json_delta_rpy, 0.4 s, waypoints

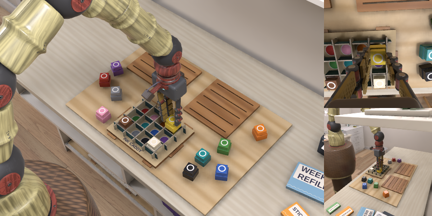R 466 -287 919, 0 0 -100, -54 -84 0, 29. Base. Camera -449 -526 2109, 61 18 -77, 20 -98 -7

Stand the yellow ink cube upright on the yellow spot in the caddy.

{"arm": {"position": {"x": 1.0, "y": -0.1, "z": -22.1}, "rotation": {"roll": 0.1, "pitch": 0.1, "yaw": 0.0}, "grip": 0.18}}
